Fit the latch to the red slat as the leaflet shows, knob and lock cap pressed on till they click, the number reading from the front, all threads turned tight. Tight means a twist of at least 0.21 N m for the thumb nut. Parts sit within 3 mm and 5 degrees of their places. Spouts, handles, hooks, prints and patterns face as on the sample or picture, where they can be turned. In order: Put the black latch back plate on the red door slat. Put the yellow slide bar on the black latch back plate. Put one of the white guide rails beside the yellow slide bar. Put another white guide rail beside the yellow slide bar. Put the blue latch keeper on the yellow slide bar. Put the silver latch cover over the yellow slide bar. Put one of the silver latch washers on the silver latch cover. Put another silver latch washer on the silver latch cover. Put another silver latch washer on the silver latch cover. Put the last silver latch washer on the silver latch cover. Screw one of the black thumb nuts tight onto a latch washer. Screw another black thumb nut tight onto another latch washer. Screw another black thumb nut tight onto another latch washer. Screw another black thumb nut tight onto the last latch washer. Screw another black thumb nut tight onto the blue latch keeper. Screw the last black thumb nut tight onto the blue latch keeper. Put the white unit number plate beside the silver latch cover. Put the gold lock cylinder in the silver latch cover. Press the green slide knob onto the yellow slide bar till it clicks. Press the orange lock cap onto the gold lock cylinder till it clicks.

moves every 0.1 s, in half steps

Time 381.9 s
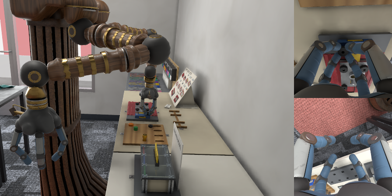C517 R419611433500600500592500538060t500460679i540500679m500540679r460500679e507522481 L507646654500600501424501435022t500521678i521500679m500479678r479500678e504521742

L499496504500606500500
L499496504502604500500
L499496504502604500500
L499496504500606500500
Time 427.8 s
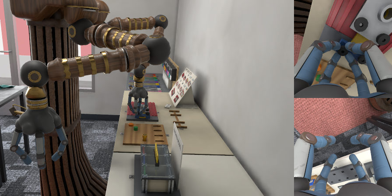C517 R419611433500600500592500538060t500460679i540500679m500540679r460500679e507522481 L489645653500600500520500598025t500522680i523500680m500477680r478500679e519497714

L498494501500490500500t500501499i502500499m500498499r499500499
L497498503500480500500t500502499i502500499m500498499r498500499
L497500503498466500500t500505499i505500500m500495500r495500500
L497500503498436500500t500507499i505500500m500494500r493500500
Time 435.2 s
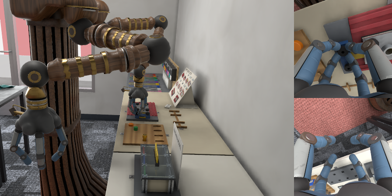C517 R419611433500600500592500538060t500460679i540500679m500540679r460500679e507522481 L489646653500600500454500589024t500521679i522500678m500478679r478500678e519498715

L500496502500592500500e501492494
L498496501500592500500e501496496
L498496501500574500500e500496498
L498496501500536500500
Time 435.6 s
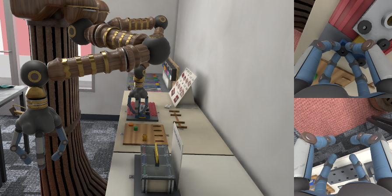C517 R419611433500600500592500538060t500460679i540500679m500540679r460500679e507522481 L489646653500600500509500600024t500521679i522500678m500478679r478500678e519498714

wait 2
L498496501500500500500
hold
Lt500492496i489502495m501512494r511499495
L498494501500496500500t500499500i499500500m500501500r501500500
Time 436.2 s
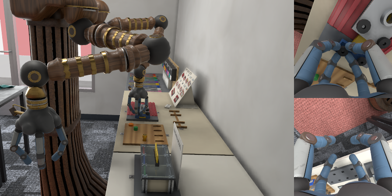C517 R419611433500600500592500538060t500460679i540500679m500540679r460500679e507522481 L489646653500600500512500599025t500522679i523500678m500478679r478500679e519497714

L498494501500494500500t500501500i501500500m500499500r499500500
L497496503500494500500t500501499i501500499m500499499r499500499
L497498503500488500500t500501499i501500499m500498499r499500499
L498498501500474498500t500502499i502500499m500498499r498500499
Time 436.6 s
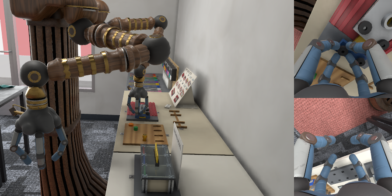C517 R419611433500600500592500538060t500460679i540500679m500540679r460500679e507522481 L489646653500600500504500600029t500524679i525500678m500475679r476500678e519498715

L500498502500450498500t500505500i505500500m500495500r495500500
L497500503500422500500m500496500
L497500503500404500500i502500501r497500501e465566582
L498500501498396500500
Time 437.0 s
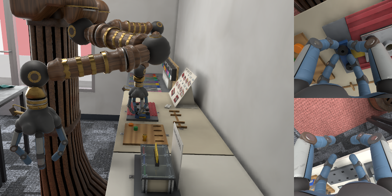C517 R419611433500600500592500538060t500460679i540500679m500540679r460500679e507522481 L489645653500600500445499583038t500529679i529500679m500471679r471500679e514508728

L498500501498396500500
L498500501500396498500
L498500500500396498500
L498500501500396500500i501500500e443584554
